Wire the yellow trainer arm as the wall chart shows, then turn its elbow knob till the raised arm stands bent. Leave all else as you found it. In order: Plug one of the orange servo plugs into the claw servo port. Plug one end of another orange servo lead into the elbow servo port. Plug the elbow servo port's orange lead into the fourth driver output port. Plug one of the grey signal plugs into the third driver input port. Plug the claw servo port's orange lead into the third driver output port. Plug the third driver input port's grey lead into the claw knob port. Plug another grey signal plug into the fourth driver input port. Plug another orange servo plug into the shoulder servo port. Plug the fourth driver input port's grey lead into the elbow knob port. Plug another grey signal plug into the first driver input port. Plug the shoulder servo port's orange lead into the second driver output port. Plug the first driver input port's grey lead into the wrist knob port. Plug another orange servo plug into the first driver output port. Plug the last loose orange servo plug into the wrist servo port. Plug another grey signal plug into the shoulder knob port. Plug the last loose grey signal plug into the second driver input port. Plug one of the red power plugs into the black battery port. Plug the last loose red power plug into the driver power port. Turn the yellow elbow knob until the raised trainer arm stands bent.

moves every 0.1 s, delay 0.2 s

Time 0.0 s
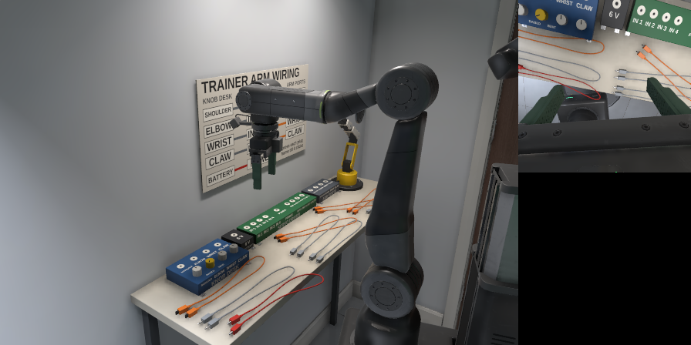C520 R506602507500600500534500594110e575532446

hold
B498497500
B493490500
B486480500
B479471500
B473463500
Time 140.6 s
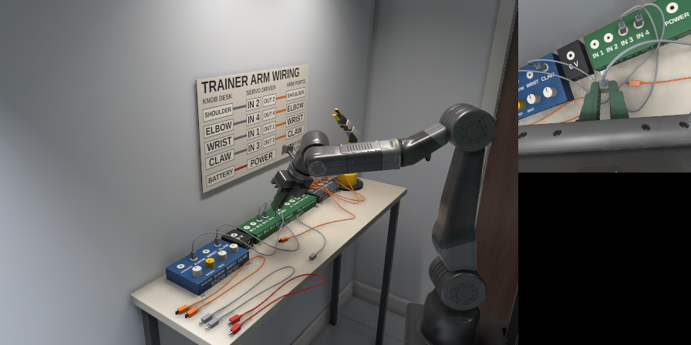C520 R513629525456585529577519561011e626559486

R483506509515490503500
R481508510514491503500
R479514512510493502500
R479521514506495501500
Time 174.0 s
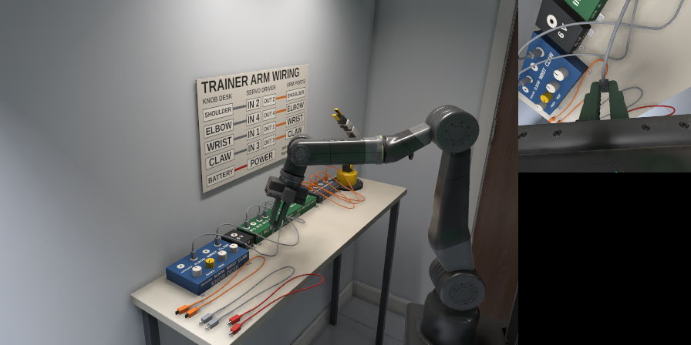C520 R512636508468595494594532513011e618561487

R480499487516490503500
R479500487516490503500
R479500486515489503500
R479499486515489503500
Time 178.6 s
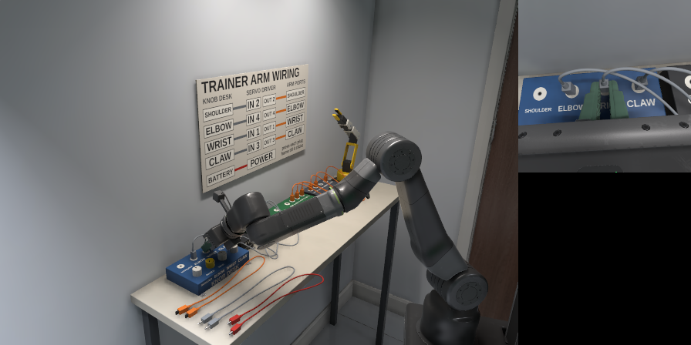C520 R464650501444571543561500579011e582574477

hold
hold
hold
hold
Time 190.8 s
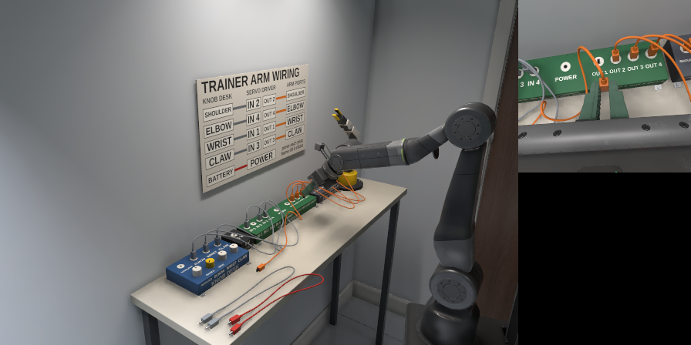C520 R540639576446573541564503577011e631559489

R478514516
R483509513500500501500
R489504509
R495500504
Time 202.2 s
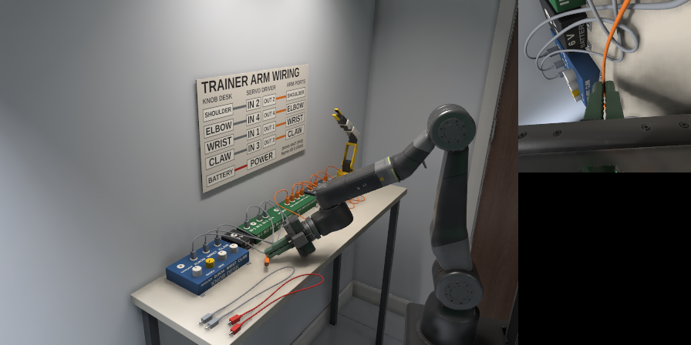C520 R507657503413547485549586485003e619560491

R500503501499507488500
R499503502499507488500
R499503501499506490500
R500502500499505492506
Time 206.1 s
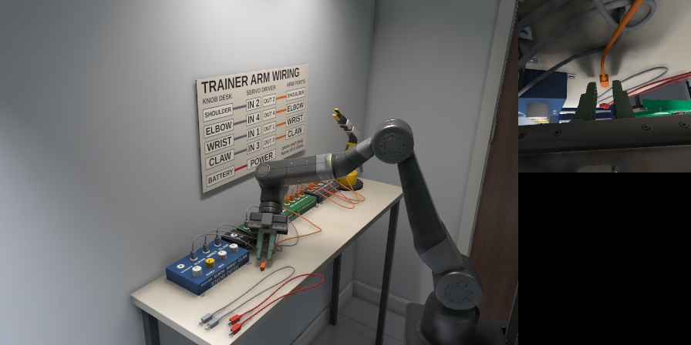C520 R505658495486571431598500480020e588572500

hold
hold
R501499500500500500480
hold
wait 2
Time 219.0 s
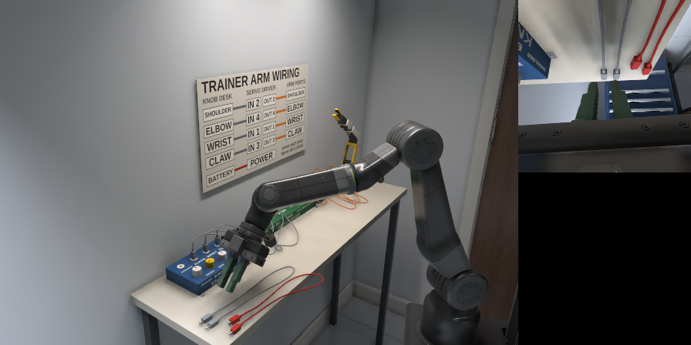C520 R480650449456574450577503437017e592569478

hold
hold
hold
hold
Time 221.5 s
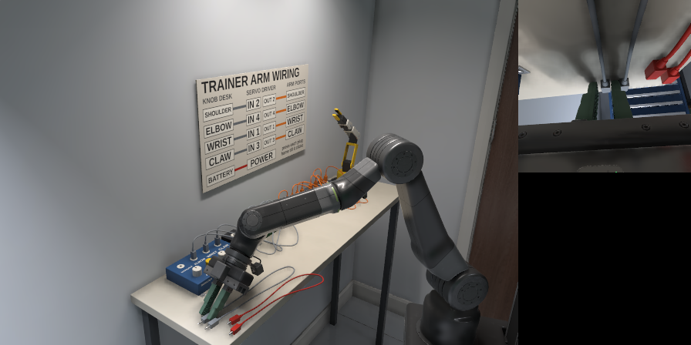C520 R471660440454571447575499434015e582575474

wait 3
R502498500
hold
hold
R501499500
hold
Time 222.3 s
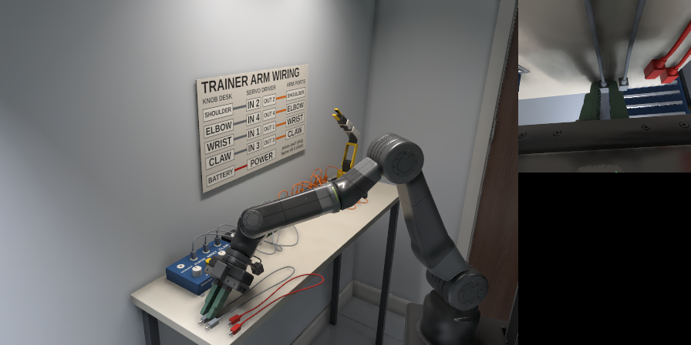C520 R471660440454571447575499434011e582575474

R501498500
R501493501501499501500
R501486501503498501500
R500480502506496501500
R499477503510493501500
R499478504512491501500
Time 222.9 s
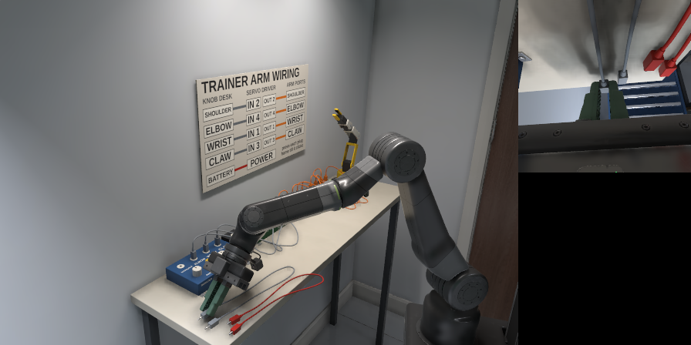C520 R471656440454572448576502436011e583574474

R499479505514490501500
R499480505515489502500
R498480504515489502500
R498480505515489501500
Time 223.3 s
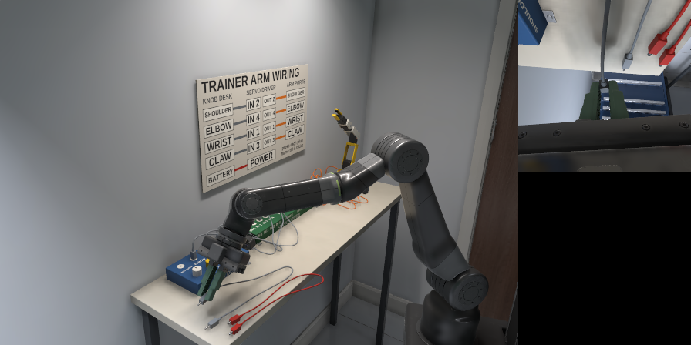C520 R471648442459580455583513446011e584574473

R499479505515489501500
R499479505515489502500
R499479504514490502500
R499480505514490501500
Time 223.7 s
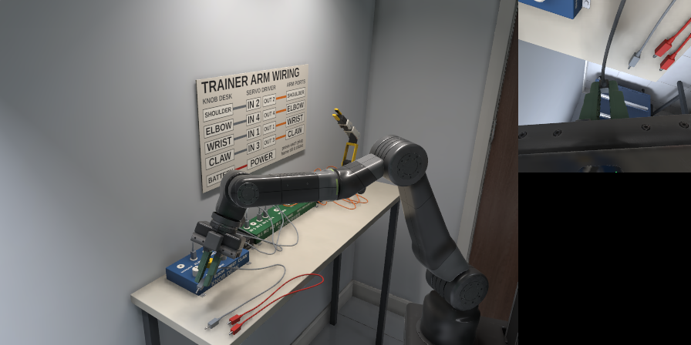C520 R469638444464588470591526469011e583575470

R499480505515489501500
R498479505515489502500
R498479505515489502500
R499481505515489501500
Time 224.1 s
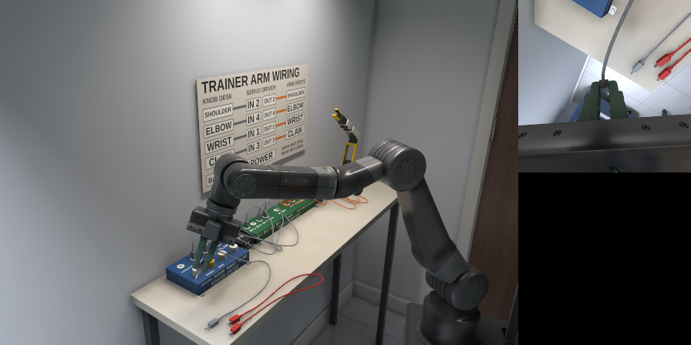C520 R468630446466593484594533490011e581577467

R499484506515489501500
R499489510515489502500
R499497514514489502500
R499504516514490502500
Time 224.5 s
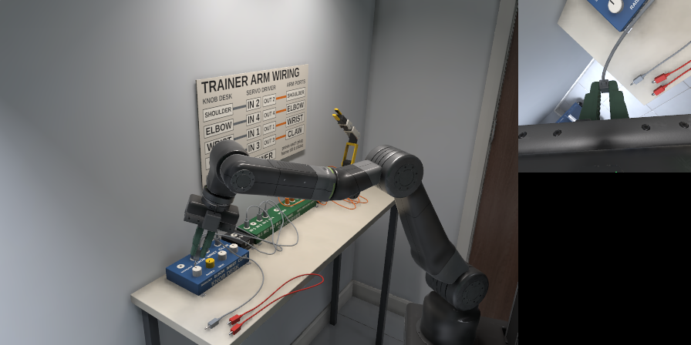C520 R467622448465594500593534514011e578579464

R499507518515490502500
R499508519515489502500
R500508519515489501500
R500508519515489501500
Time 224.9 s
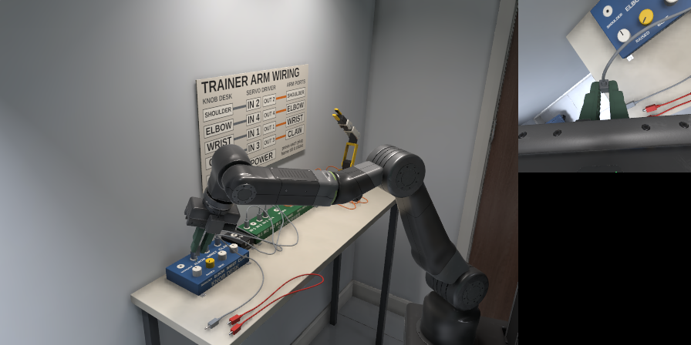C520 R466625455462591515588531536011e579579463

R499508518515489502500
R498509518515490502500
R497510517515490502500
R496511516515489502500
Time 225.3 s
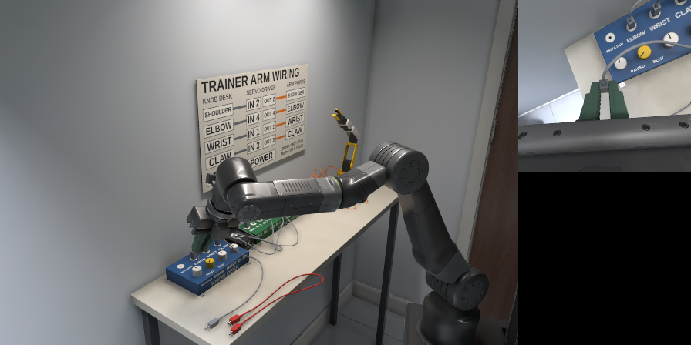C520 R465629463456586528579522557011e581577464

R495511515514489502500
R495512515514490501500
R493513516514490501500
R488515517510492502500
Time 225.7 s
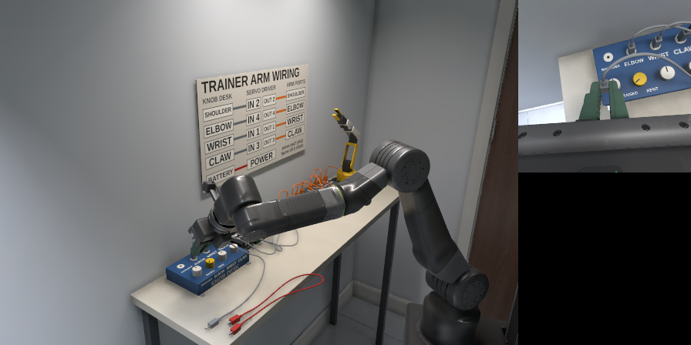C520 R463634470449577538569510572011e582576465

R484517518506496501500
R481517519503498500500
R480513517
R485508514
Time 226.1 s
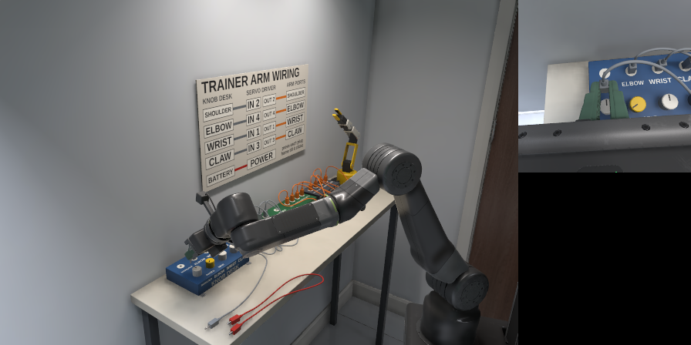C520 R456641477445571543561500579011e578578466

R491503509
R496500505
hold
hold
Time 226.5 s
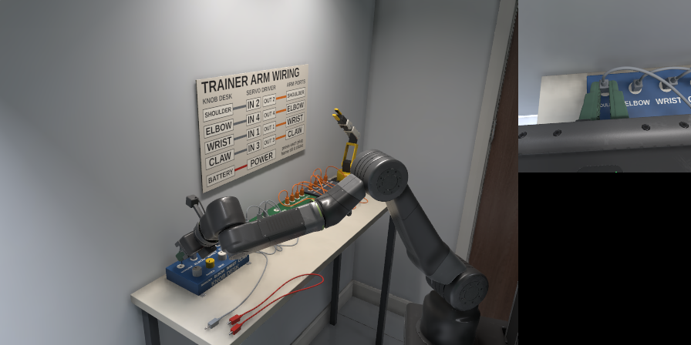C520 R450645482444571543561500579011e572583468

hold
R501501500500500502500
R501502500500500503500
R501503500
R501503500
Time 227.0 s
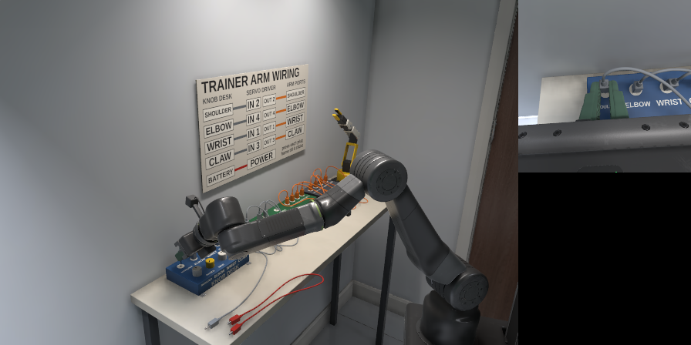C520 R450645482443570543561500579011e571583468

R501506500
R501509500
R501512500
R502514500
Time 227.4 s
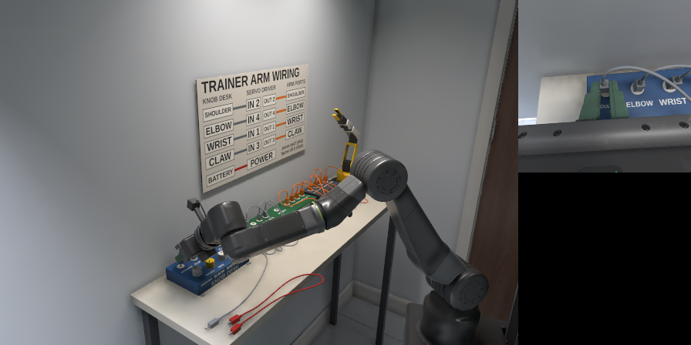C520 R450647482442569543561501579011e571583468

hold
hold
R502501500
R502498500
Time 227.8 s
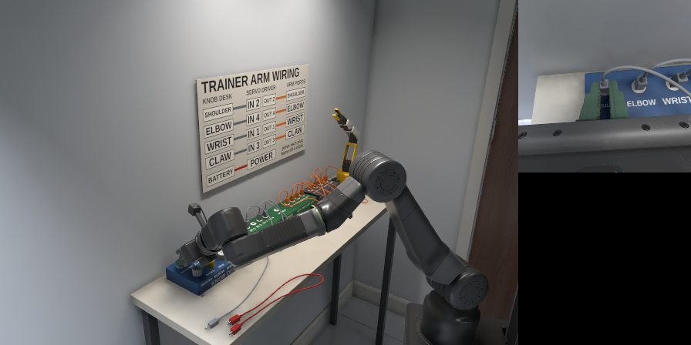C520 R450650482441568544561501580011e571583468

hold
R502497499
hold
hold
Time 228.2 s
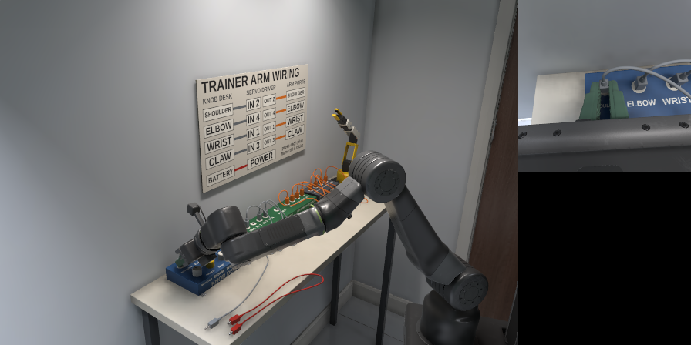C520 R450650482442569543561501579011e571584468

R502497499500500500515
R502497499500500500506
hold
hold
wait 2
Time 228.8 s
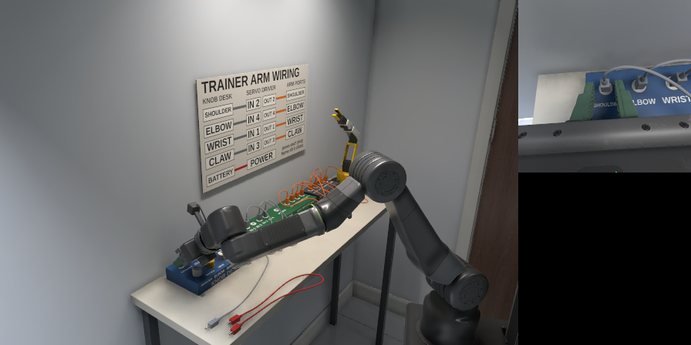C520 R450649482442569543561501579026e571583467

hold
hold
R501499501
hold
R501499502
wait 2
R501499500
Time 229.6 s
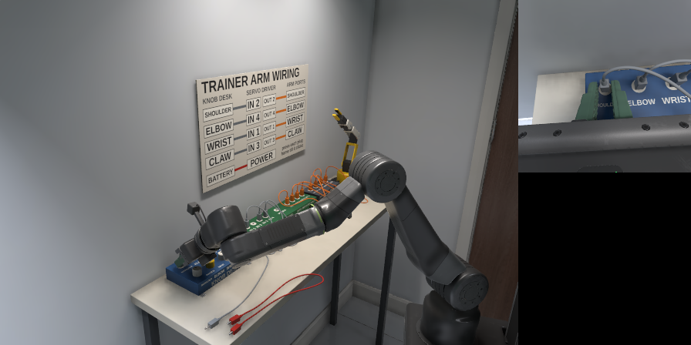C520 R450650482443569543561501579017e571583468

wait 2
R505495498
R509489494499501500500
R513483490496503500500
R514481487493505500500
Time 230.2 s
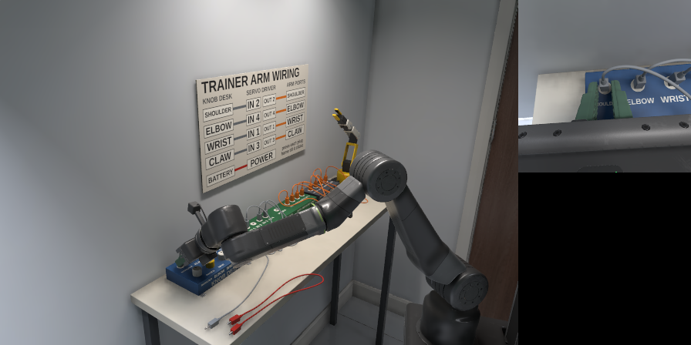C520 R451648481443570543561501579017e571583468

R512481486489507499500
R509484486486509498504
R508485487485511498500
R507485487485512499500
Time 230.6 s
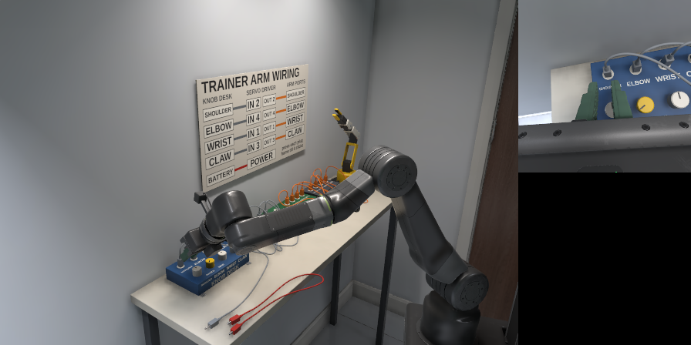C520 R456641476447575539568510573017e576580466

R507485487485511499500
R507487487484511498500
R509489487484511498500
R510493487485511498500
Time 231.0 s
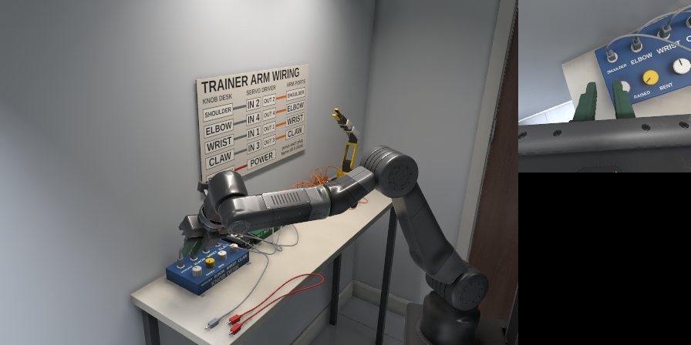C520 R458636470454583530578522559021e576580466

R512496487485511499500
R513501486484511499500
R514503486484511498500
R514503486484511498500
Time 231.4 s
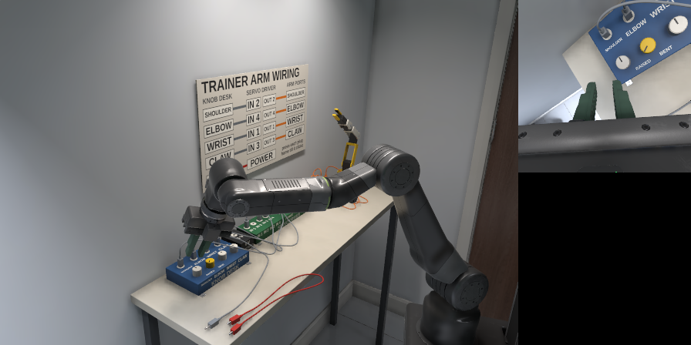C520 R463633463460590515588532535021e577579466

R515503486484511498500
R515504486485510499500
R514504486485510499500
R515503486484511498500
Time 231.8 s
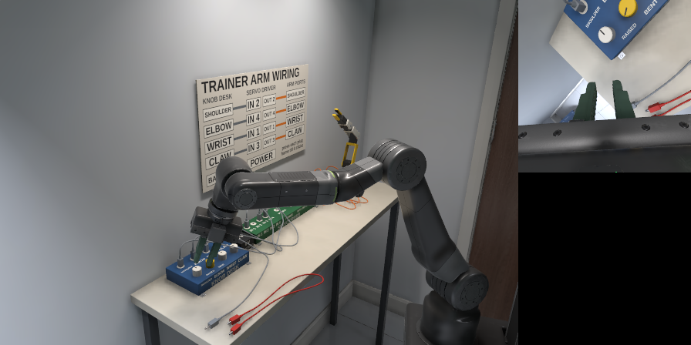C520 R468635458464593502592535515021e581576468

R514503486484511498500
R514503486485511498500
R515503486485511499500
R515503486484511499500
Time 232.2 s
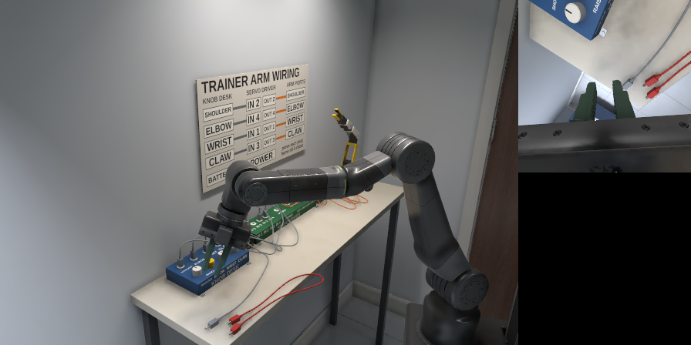C520 R474637451465592484594533488021e586573470

R514504487484511498500
R511506488484511498500
R508509491485510499500
R505513494485510499500
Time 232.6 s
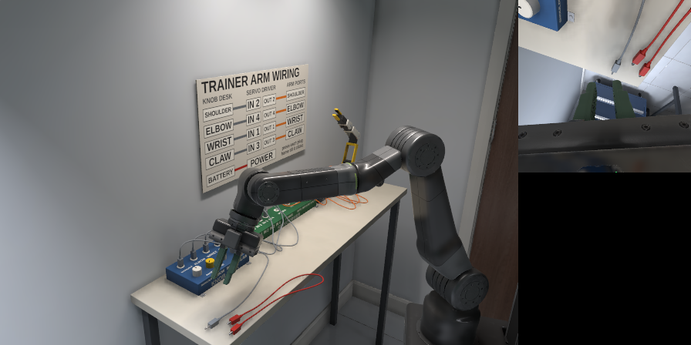C520 R480639444463588469590526465021e592570472

R502517497484511498500
R500518499484511498500
R499517499486511499500
R500516499487510499500
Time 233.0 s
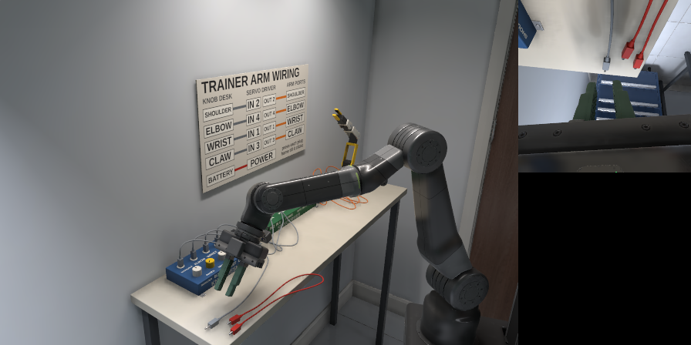C520 R481645442460581457584515449021e594569474

R501512499490507499500
R500507500493504500500
R501503500497502500500
R501500500
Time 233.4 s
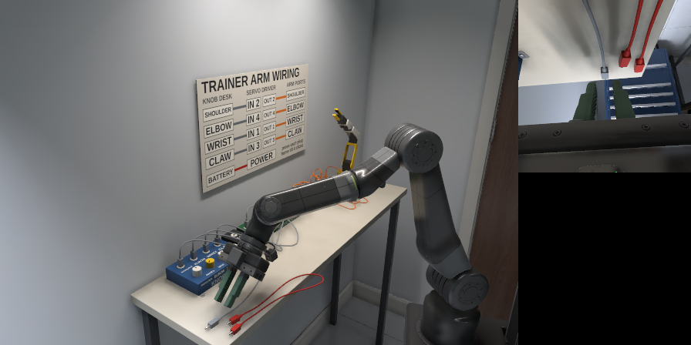C520 R481652441454572448576501435021e592569476

R501498500500500500500
hold
R501500500
R499503497
R496508493
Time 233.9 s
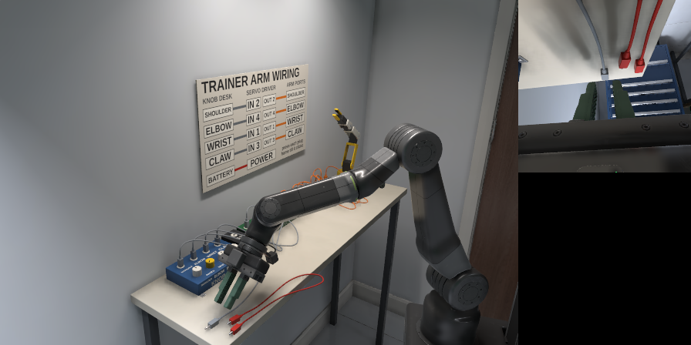C520 R481653441453571447575500434021e592569476

R492512490
R491514489
R493512491
R496507494
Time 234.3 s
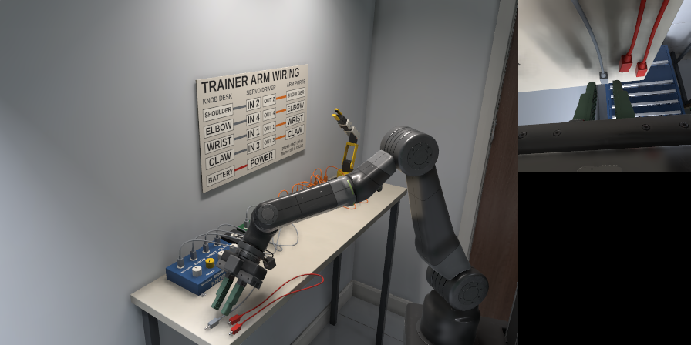C520 R478656438454571447575500434021e589571474

hold
R500499500
R501498501500500500479
hold
